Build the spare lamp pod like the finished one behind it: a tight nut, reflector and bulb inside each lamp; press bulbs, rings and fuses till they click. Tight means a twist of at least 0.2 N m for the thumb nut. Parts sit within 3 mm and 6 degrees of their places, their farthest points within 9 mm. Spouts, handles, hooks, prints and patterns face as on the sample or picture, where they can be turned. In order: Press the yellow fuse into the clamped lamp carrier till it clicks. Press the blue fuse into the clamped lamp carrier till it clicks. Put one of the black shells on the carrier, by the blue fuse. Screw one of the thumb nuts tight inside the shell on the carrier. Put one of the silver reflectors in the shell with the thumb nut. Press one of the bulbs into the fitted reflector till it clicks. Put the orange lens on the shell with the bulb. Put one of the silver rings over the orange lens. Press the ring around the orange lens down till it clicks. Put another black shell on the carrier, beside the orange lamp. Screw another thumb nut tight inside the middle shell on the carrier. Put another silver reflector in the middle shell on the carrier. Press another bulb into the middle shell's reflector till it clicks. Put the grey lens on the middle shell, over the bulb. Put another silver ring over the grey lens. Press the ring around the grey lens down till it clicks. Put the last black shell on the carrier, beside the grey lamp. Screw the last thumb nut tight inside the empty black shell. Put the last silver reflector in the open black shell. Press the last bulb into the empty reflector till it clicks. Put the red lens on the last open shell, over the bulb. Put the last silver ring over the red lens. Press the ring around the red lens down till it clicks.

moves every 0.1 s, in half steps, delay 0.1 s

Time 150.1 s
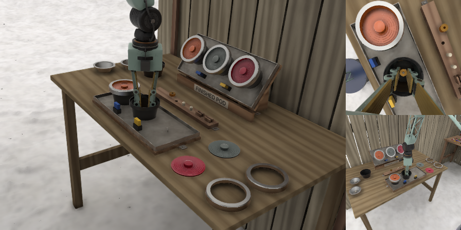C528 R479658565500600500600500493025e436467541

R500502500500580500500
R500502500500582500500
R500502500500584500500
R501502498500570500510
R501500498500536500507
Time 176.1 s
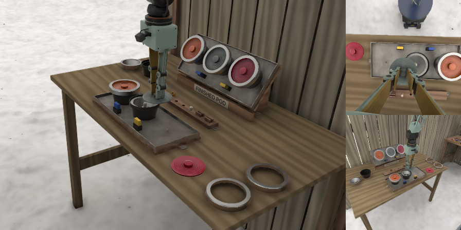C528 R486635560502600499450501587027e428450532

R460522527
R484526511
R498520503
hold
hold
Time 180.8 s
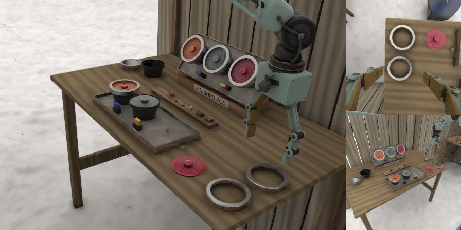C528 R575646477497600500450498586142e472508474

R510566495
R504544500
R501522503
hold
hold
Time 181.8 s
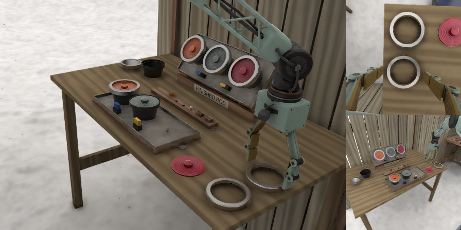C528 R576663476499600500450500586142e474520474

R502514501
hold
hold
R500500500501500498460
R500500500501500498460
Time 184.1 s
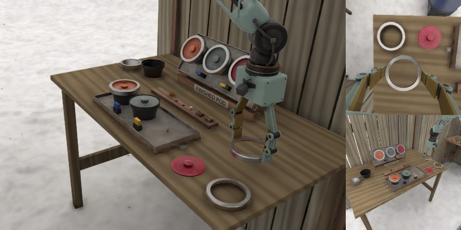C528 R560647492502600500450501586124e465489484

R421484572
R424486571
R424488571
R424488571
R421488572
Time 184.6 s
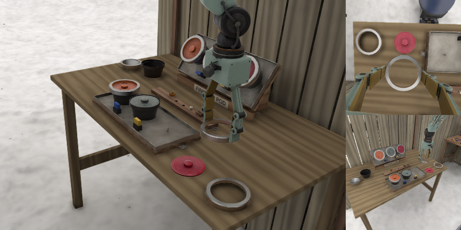C528 R538643511502600500450501586124e456473496

R421488572
R424488571
R424488571
R424488571
R424488571
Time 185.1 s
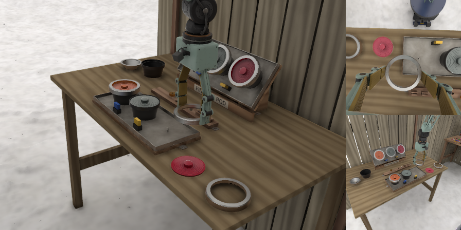C528 R517639530502600500450501586124e446462510

R424488571
R424488571
R424488571
R424488571
R424492571
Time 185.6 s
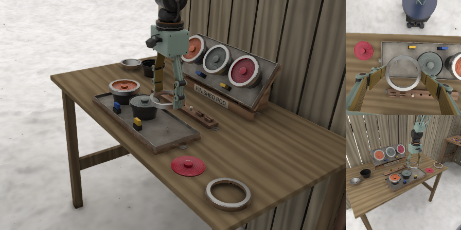C528 R495636550502600499450501586124e435453524

R427496570
R431502563
R443510555
R466522533
R487528513
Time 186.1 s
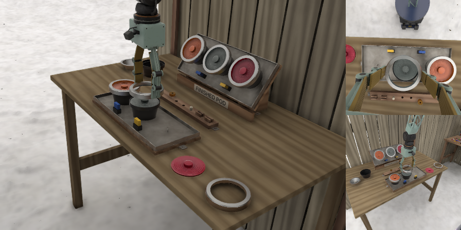C528 R479638565501600499450502586124e427451536

R498520503
hold
hold
hold
R501516498
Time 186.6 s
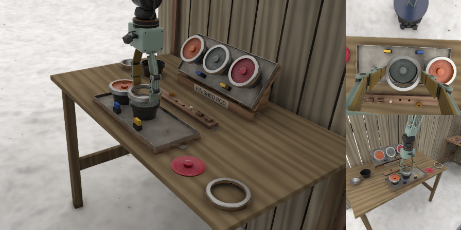C528 R479640566500600500450500586124e428453536

R501532498
R502534501
R500524500
R498516499
R500514500
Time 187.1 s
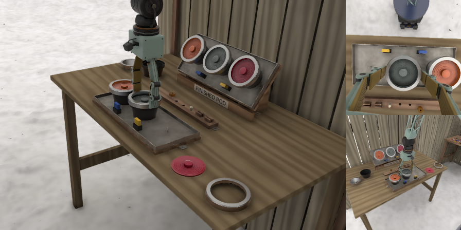C528 R479648565500600500450500586124e431458538

hold
R500502500
hold
hold
R500502500500500500510
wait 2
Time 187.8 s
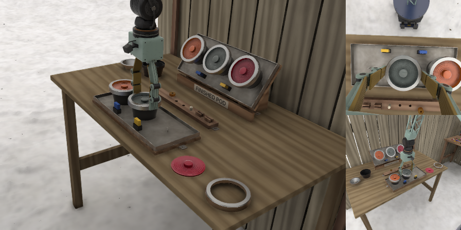C528 R479648565500600500450500586124e432459538

hold
hold
hold
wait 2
R500476500
R500456500500500500462
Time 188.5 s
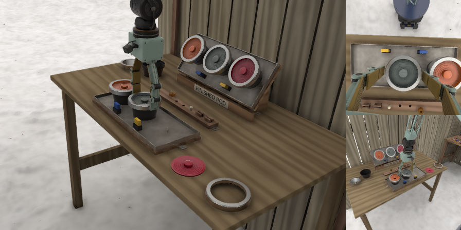C528 R479648565500600500450500586135e431458538

R498464499
R500490500
hold
hold
hold
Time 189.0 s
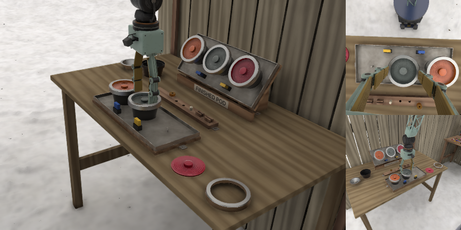C528 R479642565500600500450500586096e429454537

R500500500500500500503
R498502499
R500506500
R500516500
R500522500
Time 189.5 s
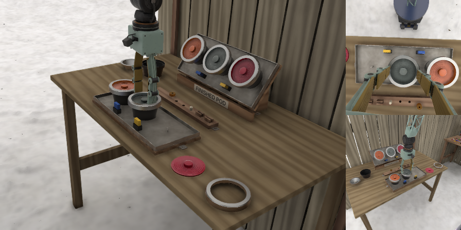C528 R479643565500600500450500586100e430455537

R500524500
R500534500
hold
R498532499500500500497
hold
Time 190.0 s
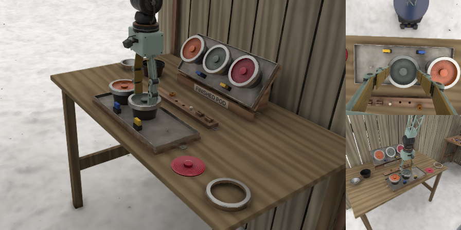C528 R479644565500600500450500586101e430456537

hold
hold
hold
hold
R498512499500500500506
R498496499
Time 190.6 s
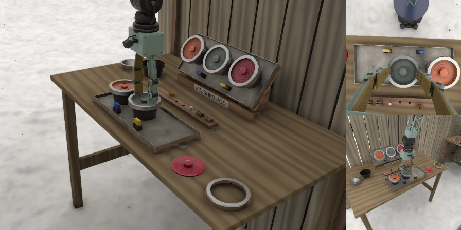C528 R479644565500600500450500586100e430456537

R498492499
hold
hold
hold
hold
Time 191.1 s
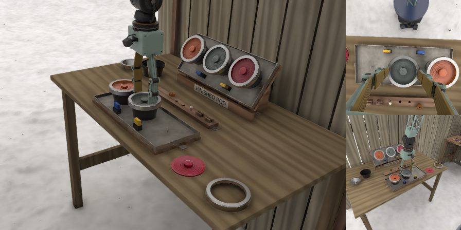C528 R479643565500600500450500586107e429455537

hold
R501484517500498500527
R502468539500494500500
R502468567500488500500
R501480587500484500500
R503492600500482500500
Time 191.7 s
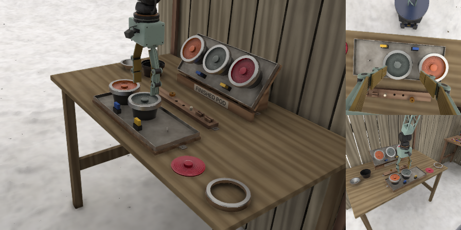C528 R479637579500600500443500582134e425454543

R503498603500482500500
R505502604500482500500
R502504604503480499500
R502502604503480499500
R502504604503482499500
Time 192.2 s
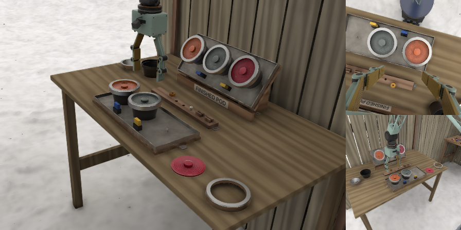C528 R480636607499600498429501570134e421463559

R504506605504482498500
R503506603504482498500
R503502603504480498500
R502504604503480499500
R502504604504482500500
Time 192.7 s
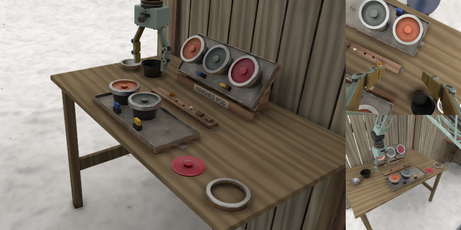C528 R480637636499600498417501556134e417477574

R504506605505482499500
R503506603504482498500
R502506604504482498500
R505510604504482498500
R504514601505482499500
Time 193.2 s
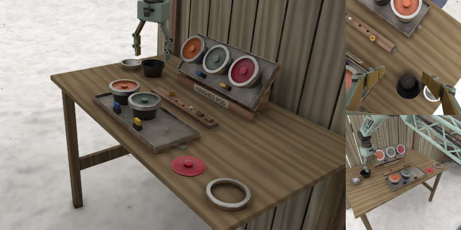C528 R481638664499600498409500541134e414497588

R503520591505484499500
R504526575504486498500
R502530546
R503532518
R505518503505500499500
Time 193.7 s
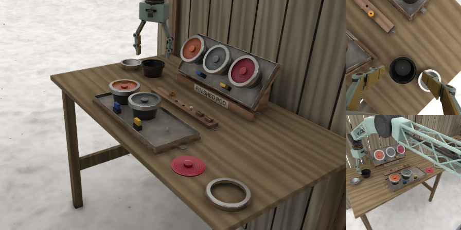C528 R481645681500600498405500532134e413518596

hold
hold
R500500500
R500506500
R500526500
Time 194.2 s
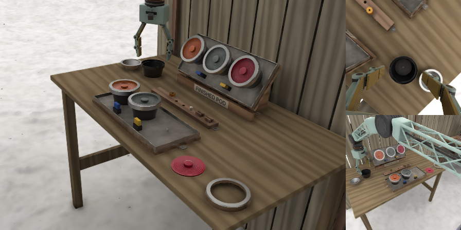C528 R481646681500600500405500532134e413517595

R500546500
R500554500
R500540500
R500522500
hold
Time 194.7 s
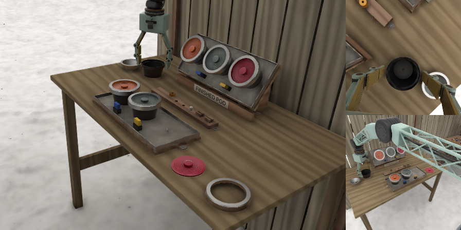C528 R481657681500600500405500532134e414525596

hold
R500500500500500500460
R500502500500500500460
R500500500500500500460
R500498500500500500460
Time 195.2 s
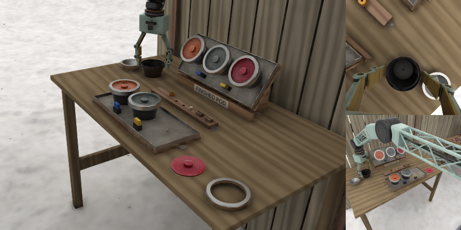C528 R481656681500600500405500532118e414525596

R500500500500500500460
R500500500500500500490
R500500500500500500490
R500500500500500500490
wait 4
R500474500
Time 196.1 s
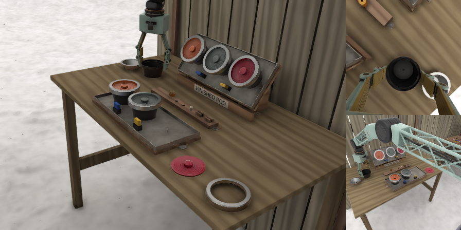C528 R481656681500600500405500532114e414524596

R499444497
R498414492
R496406484
R492402467
R486408450
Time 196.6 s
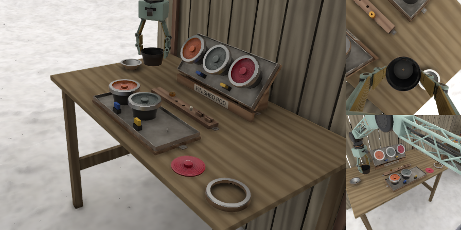C528 R480635677501600501405500532114e412503592

R482434426
R479462408
R480484399
R482494395
R488500392
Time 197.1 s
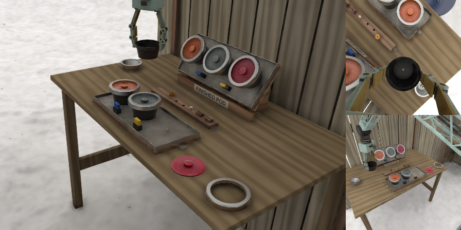C528 R475625653501600502405500532114e410474578

R494500391
R498500391
R503500392
R508500390
R512500392
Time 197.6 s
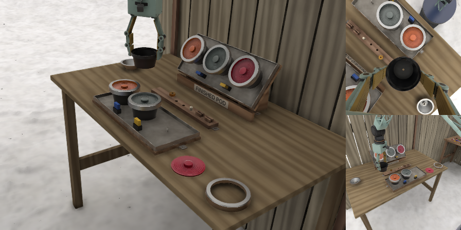C528 R475625623501600502405500532114e413459563

R516500393
R520500393
R522500394
R524500395
R527500394
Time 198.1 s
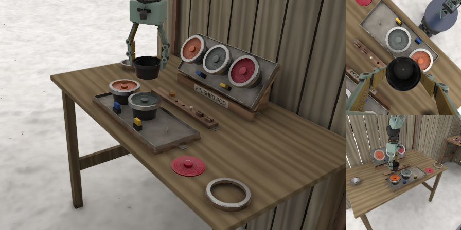C528 R480625594500600501405499532114e419451547

R530500397
R532500398
R535498397
R535500397
R535500400
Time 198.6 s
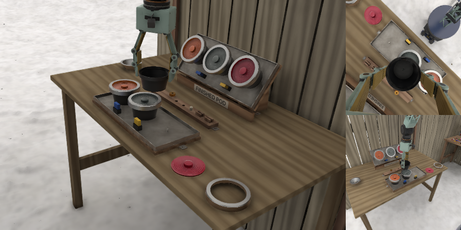C528 R489625565500600501405499532114e426447530

R537502401
R539508402
R537526408
R534546418
R524564445
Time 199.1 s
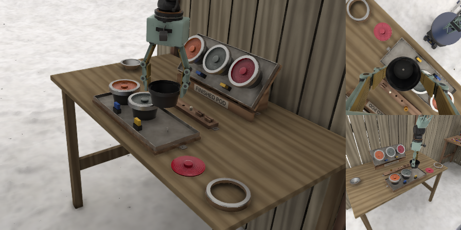C528 R499631539499600501405499532114e436450515

R513570471
R505560489
R499542497
R499520502
hold
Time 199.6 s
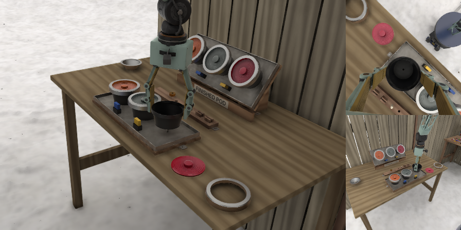C528 R501644535500600500405500532114e443459515

hold
hold
R500516500
R500532500
R500532500
R500520500
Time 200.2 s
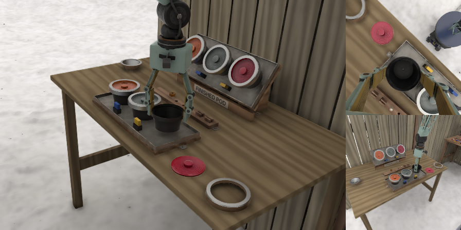C528 R501649535499600500405499532114e445463516

R500516500
R500518500
R500510500
hold
hold
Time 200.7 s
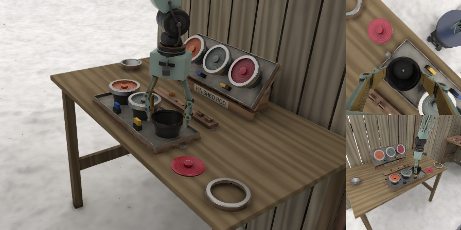C528 R501652535500600500405500532114e446465516

R500502500500500500511
hold
hold
hold
hold
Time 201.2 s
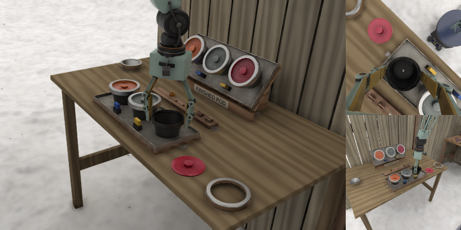C528 R501653535500600500405500532125e446465516

hold
R500474500
R500450504500498500460
R501436526500488500460
R503440553500478500460
R504454578499472502460
